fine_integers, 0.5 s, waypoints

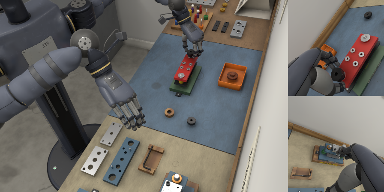R 572 37 313, 0 0 -100, 100 0 0, 96, tips 15 -12 123, 21 106 124, 4 106 125, -13 107 122, -28 104 102. L 391 535 114, 0 0 -100, -100 8 0, 40, tips 15 -19 125, 23 -74 125, 6 -74 125, -10 -41 66, -22 -39 59. Camera 1002 -218 915, -54 40 -74, 68 73 -10
57237,3676,31283,22213,22210,6,9600,1493,-1202,12307,2112,10563,12425,394,10632,12533,-1256,10667,12163,-2816,10435,10224,39138,53451,11430,-21354,23028,60,3978,1543,-1948,12458,2336,-7439,12530,600,-7414,12500,-973,-4080,6564,-2161,-3901,5914

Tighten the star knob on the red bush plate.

57306,3678,31229,22215,22216,6,9600,1492,-1200,12307,2112,10562,12425,393,10631,12533,-1256,10666,12164,-2816,10434,10224,39182,53478,11356,-28759,12758,80,3961,1531,-1949,12448,2332,-7431,12531,596,-7390,12496,-975,-4030,6581,-2112,-3913,5886
